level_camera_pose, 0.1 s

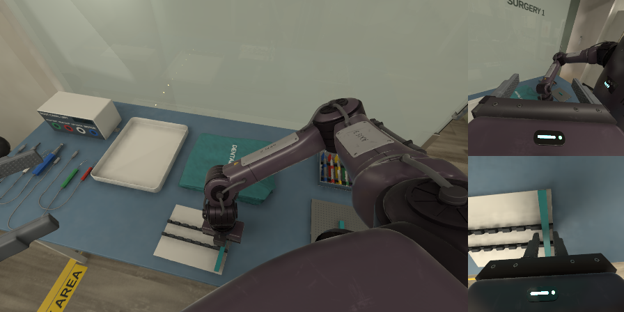R -28 726 239, 0 100 0, 97 0 -25, 27. L -239 240 139, 80 7 60, 60 -7 -79, 110. Base. Camera 1609, 0 78 62, 100 0 0
R493682310500600500597500475027 L440560285580507560560493421110 B500500500

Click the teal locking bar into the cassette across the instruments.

R493682310500600500597500475000
